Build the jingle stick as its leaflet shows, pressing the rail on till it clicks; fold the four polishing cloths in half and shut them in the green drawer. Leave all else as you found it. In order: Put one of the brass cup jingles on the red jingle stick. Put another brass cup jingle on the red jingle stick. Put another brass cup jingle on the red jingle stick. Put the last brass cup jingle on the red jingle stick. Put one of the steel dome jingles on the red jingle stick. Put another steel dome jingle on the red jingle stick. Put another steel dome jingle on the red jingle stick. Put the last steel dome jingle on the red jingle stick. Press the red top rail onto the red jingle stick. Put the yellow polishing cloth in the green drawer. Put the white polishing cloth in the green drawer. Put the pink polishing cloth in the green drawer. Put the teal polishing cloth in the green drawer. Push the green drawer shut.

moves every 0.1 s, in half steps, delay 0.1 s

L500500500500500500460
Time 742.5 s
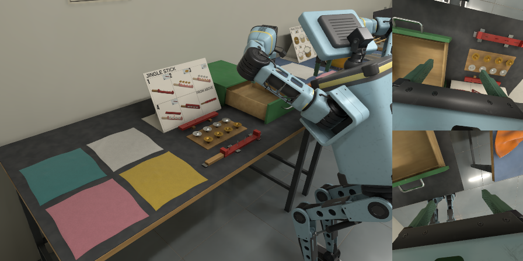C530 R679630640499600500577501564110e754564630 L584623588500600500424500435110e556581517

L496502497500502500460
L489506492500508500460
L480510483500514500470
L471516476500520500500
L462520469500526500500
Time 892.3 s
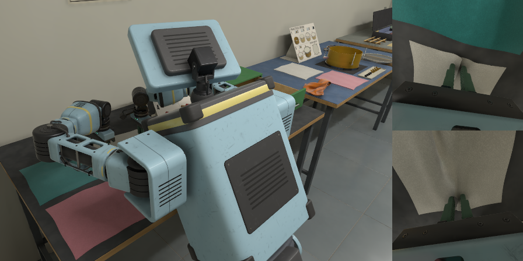C530 R444684545499600501432499573015e520620556 L410685512500600500432500573014e397620437

R502508500498500500494 L498506500500500500494
L498508502
R502508502500500498500
hold
R502508500500500498495 L496506501
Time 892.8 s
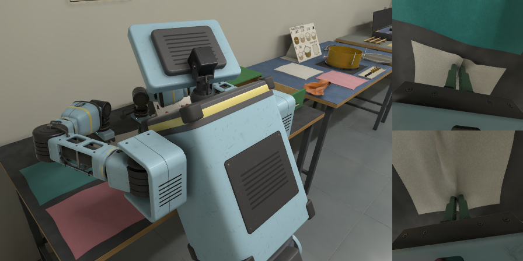C530 R444684544499600500432499573008e520621556 L410685512500600500432500573008e397620437

hold
L496506501500500500495
hold
L496508501
hold
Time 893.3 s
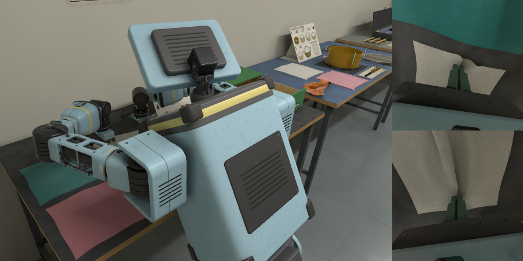C530 R444684544499600501432499573002e520621556 L410685512500600500432501573002e397620437

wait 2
R502502502 L496500501
R502494502 L496492501
R502478502 L498478502
R500464500 L500464500
R500456498 L500454498
R500452500 L500450498
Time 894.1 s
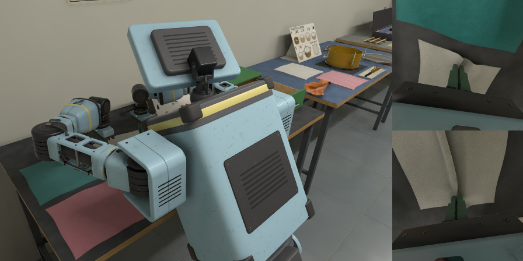C530 R444679545500600500432500573002e520619556 L409680512500600500432500573002e397618436

R500450500 L500450500
R500450500 L500450500
R500450500 L502450500e502472500
R500450500e498468498 L500450500e504468501
R500450500 L502450498
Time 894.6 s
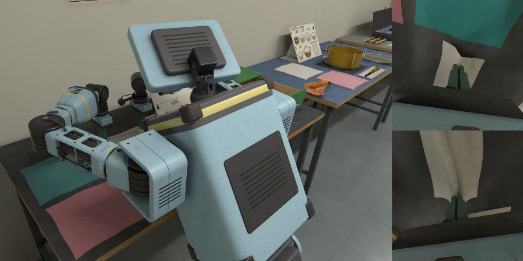C530 R444664545500600500432500573002e521610556 L409665512500600500432500573002e397610436

R502450498 L502450498
R505452495 L505452495
R507452493 L509452491
R514454488 L514456486
R518456482 L517458480
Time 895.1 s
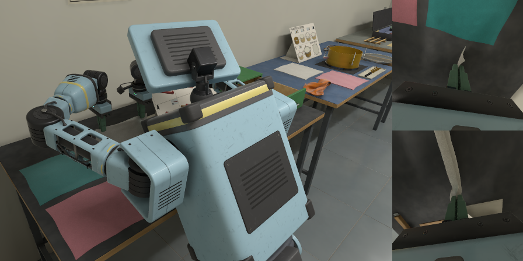C530 R445652543500600500432500573002e521605556 L411653511500600500432500573002e397605435

R521462477 L521462477
R523464475e514472502 L524464473
R526466473 L526468473e498474482
R528468471 L528468471e498476482
R528468471 L528468471
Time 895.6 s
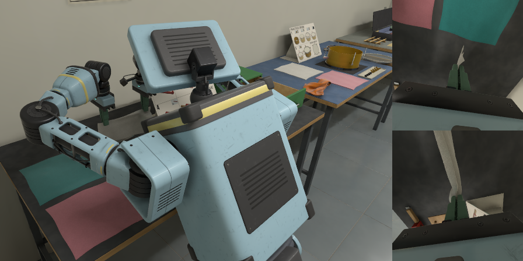C530 R451641537500600500432499573002e525598557 L417642504500600500432500573002e396599431

R526468473 L526470471
R526468473 L526468471500500500500
R528468471 L526468471
R528466471 L526468471
R526468473 L528470471
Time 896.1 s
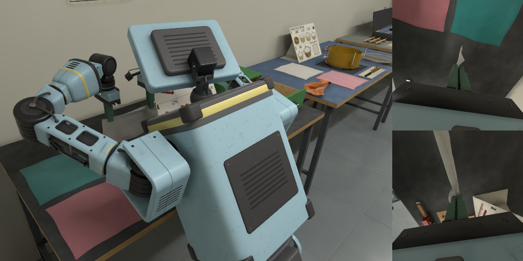C530 R458632529500600500432500573002e529594557 L424633496500600500432499573002e396595426

R521474477 L523474477
R518480482 L516478482
R512484487 L512486487
R507490491 L509490491
R505496495
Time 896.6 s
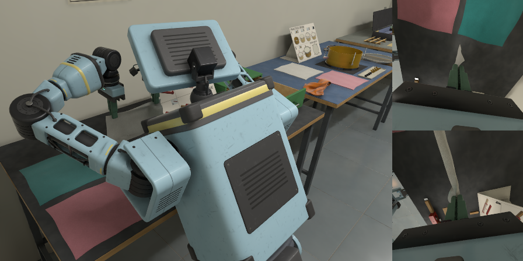C530 R464626523500600500432500573002e531590557 L430627491500600500432500573002e396592424

hold
hold
hold
hold
hold
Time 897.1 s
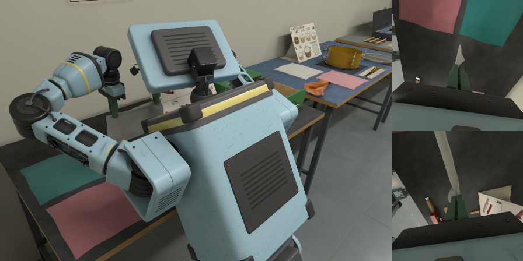C530 R464625523500600500432500573002e531590557 L430626490500600500432500573002e396591424

hold
hold
hold
hold
hold
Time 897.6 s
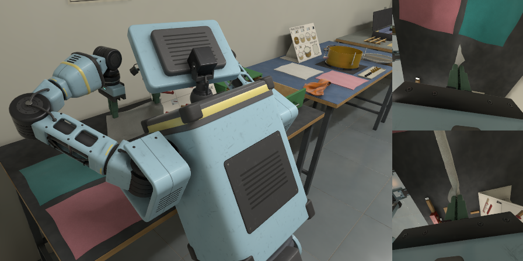C530 R464625523500600500432500573002e531590557 L430626490500600500432500573002e396591424

hold
hold
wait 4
B500499500
B500498500
B500496500
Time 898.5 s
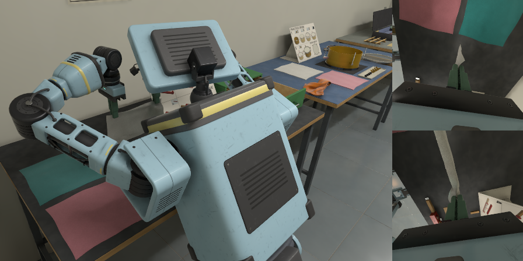C530 R465625523500600500432500573002e531590557 L430626490500600500432500573002e396591424

B499494500
B499492500
B499491500
B499489500
B499487500
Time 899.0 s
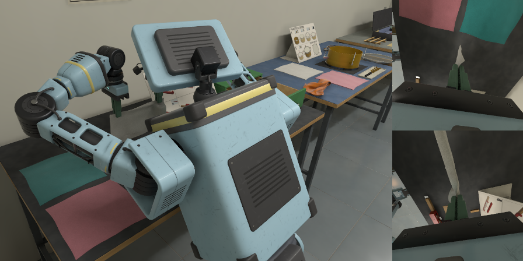C530 R467625525500600500432500573002e534590559 L433626492500600500432500573002e399591426

B499486500
B498485500
B498483500
R500500500 B498481500
B498479500
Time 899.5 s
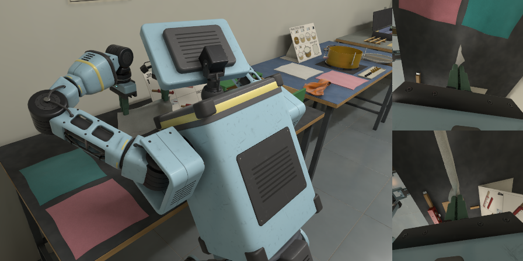C530 R474625530500600500432500573002e542590565 L440626498500600500432500573002e407591432

B498478500
B498477500
B498475500
B498474501
B497472501
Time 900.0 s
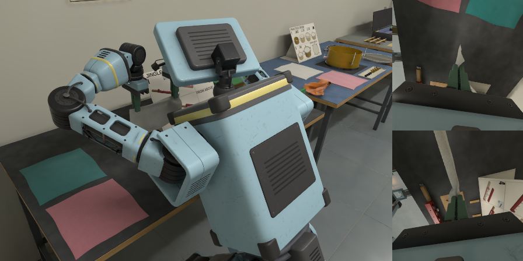C530 R485625538500600500432500573002e553590573 L450626506500600500432500573002e418591440

B497471500
B497470500
B497469500
L500500500 B497468500
B497467500
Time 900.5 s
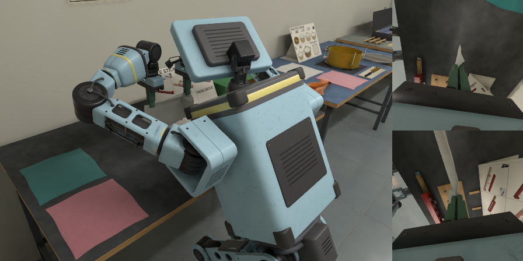C530 R498625548500600500432500573002e566590584 L463626515500600500432500573002e431591450

B497466500
B497465500
B496464500
B496463500
B496463500
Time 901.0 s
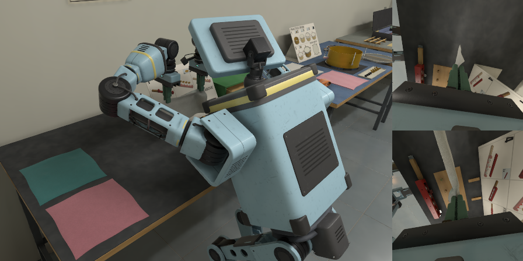C530 R513625560500600500432500573002e582590595 L479626527500600500432500573002e447591462

B497462500
B497461501
B496461501
B496461500
B496460500
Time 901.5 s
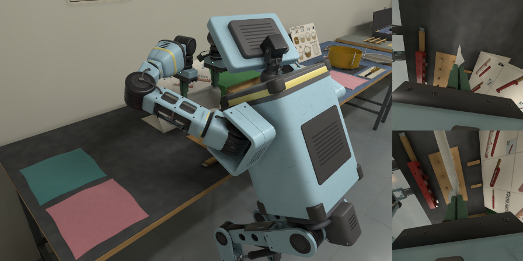C530 R528625572500600500432500573002e595590606 L494626539500600500431500573002e460591472

B496460500
B496460500
B496460500
B496459500
B496459500
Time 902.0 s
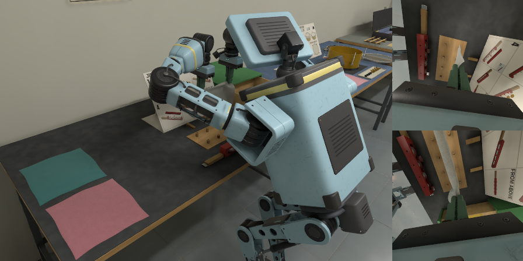C530 R546625585500600500432500573002e613590619 L512626552500600500431500573002e478591485

B497460500
B497460501
B496460501
B496460500
B496461500
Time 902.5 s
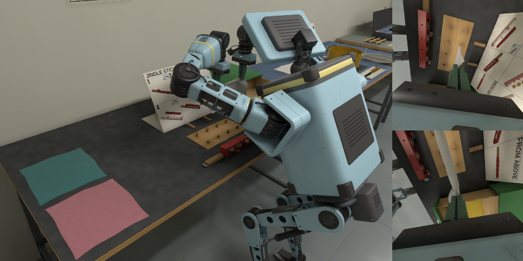C530 R563625598500600500432500573002e630590633 L529626566500600500431500573002e496591499

B496461500
B496462500
B496462500
B497462500
B497463500
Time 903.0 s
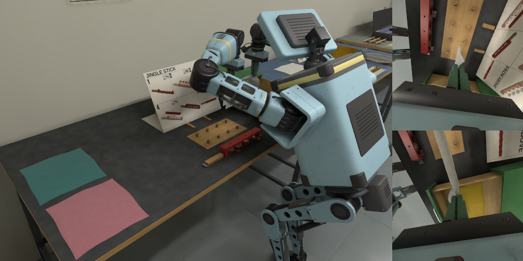C530 R582625613500600500432500573002e651590649 L548626580500600500431500573002e516591515

B497465500
B496466500
B496467500
B497467501
B498468501
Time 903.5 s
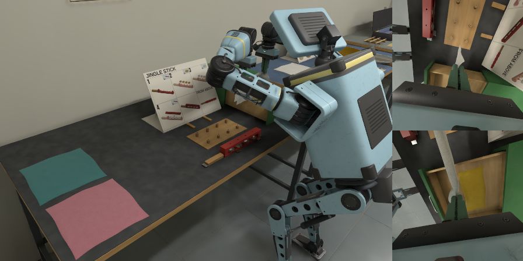C530 R596625623500600500432500573002e663590658 L562626590500600500431500573002e528591524

B497469500
B497471500
B497472500
B497473500
B498475500
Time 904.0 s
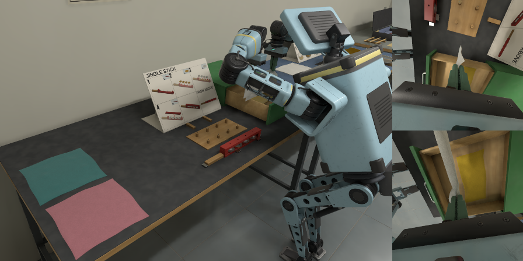C530 R609625633500600500431500573002e676590668 L575626601500600500431500573002e542591534

B498476500
B498477500
B498479500
B498480500
B498482500
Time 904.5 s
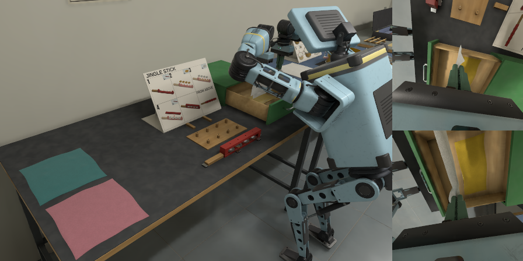C530 R621625642500600500431500573002e688590678 L587626609500600500431500573002e554591543

B498483500
B499485500
B499487500
B499488500
B499490500
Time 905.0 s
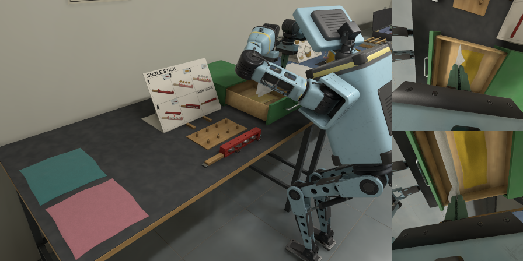C530 R627625647500600500431500573002e694590682 L593626615500600500431500573002e560591548

B499492500
B499493500
B500495500
B500497500
hold
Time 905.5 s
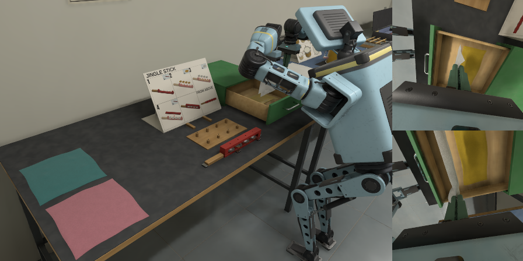C530 R631625650500600500431500573002e697590684 L596626617500600500431500573002e563591550

hold
hold
hold
hold
hold
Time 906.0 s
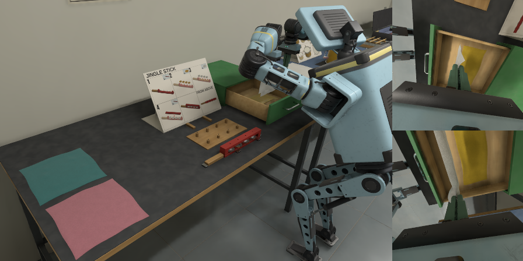C530 R630625650500600500431500573002e697590684 L596626617500600500431500573002e563591550

hold
hold
hold
hold
hold
R504506497 L503502496
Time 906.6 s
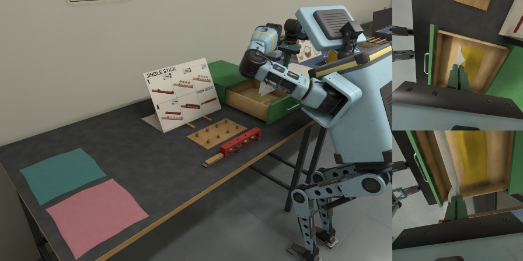C530 R630625650500600500431500573002e697590684 L596626617500600500431500573002e563591550

R509512493 L507504493500502500500
R513516490 L511512489
R518520486 L516518486
R520524483 L521524481
R523526479 L525526479
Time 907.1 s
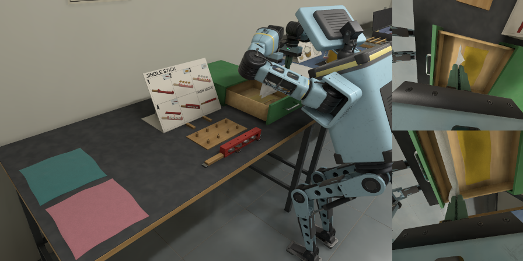C530 R633629648500600500431500573002e698591686 L599629615500600500432500573002e562592549

R525528479 L525528479
R523530481 L523530481
R520532483 L518534482
R516534486 L516536486
R509538491e507512507 L511538491
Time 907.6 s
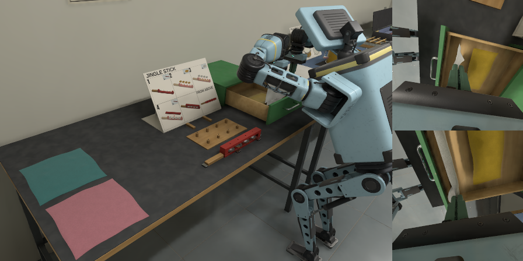C530 R640638642500600500431500573002e701596688 L605638609500600500432500573002e560597547

R507538495 L505538495e498512500
R503534496 L503534496e498508498
R500528498 L500528498
R500520500 L500520500
R500514502 L500514502
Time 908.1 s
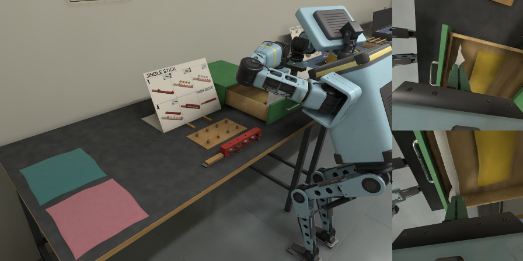C530 R641647641500600500431500573002e701599689 L607647608500600500432500573002e559600547

R495516505 L496518503
R493522509 L491522509
R488520513 L486520514
R484516518 L484516518498500498500
R481518520496500497500 L483516520497500496500
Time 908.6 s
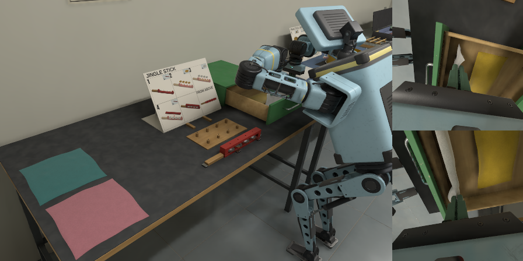C530 R639651643500600500431500573002e701602690 L605651610500600500432500573002e559603548

R481520520495500495500 L481520520495500495500
R481522520493500493500 L481522520493500495500
R481524520493500493500 L481524520493500493500
R481526520493500493500 L481524520493500493500
R481526520493500493500 L481526520493500493500
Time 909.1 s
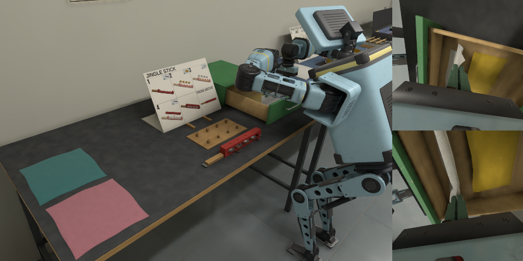C530 R634657648505600495432507573002e699607690 L600657615505600494432508573002e559607551

R481526522495500495500 L481526520493500493500
R481528522495500495500 L479526521495500495500
R479526519493500493500 L479526521495500495500
R479526519493500493500e483512492 L481526520493500493500e506510519
R481526520493500493500 L481526520493500493500
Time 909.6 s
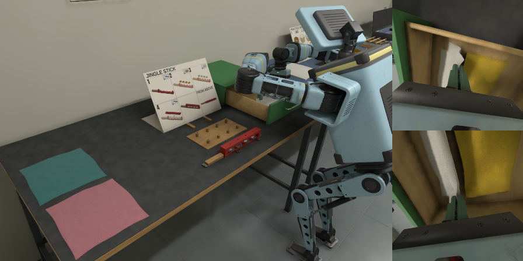C530 R628665654512598487432518572002e694613688 L594665621512598487433518572002e561612557

R481526520495500495500 L481524520493500495500
R482526518495500495500 L481524520493500495500
R483524520495502493500 L481524520495500493500
R484524518493500493500 L484524518495500493500
R484522518493500495500 L484522516495500495500
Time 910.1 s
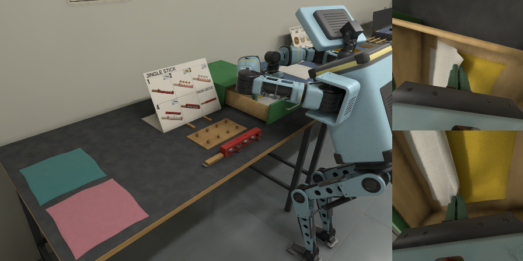C530 R623672660518597481434526571002e689618685 L589672627518596481434527571002e563617562

R486518516497500496500 L486518516494500497500
R488516513498500498500 L488514513496500497500
R491512509498500498500 L491512511
R491510507 L491510509
R495506505
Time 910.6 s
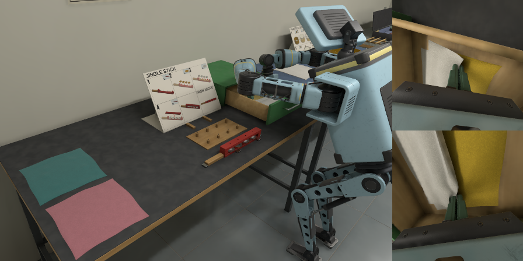C530 R620676663521595478435531569002e685621683 L585676630521595477435531570002e565619567

hold
hold
hold
R500500500500500500518 L500500500500500500518
hold
